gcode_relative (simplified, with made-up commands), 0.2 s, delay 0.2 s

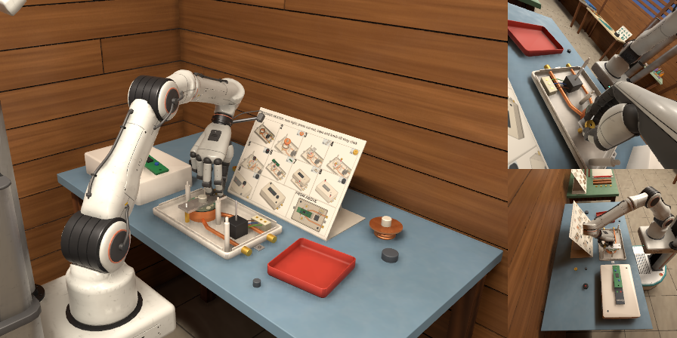R 557 174 75, 0 2 -100, -89 -45 -1, 15, tips 22 48 176, 33 83 178, 8 86 178, -14 57 89, -30 56 80. Base. Camera -384 -929 787, 64 65 -41, 72 -70 2

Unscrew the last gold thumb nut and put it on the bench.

G91 G1 X0.0 Y0.0 Z0.0 A0.1 B-0.2 C23.8 S0.1
M100 (ring) 0.1 0.5 -1.4
M100 (little) -0.8 0.9 -1.8
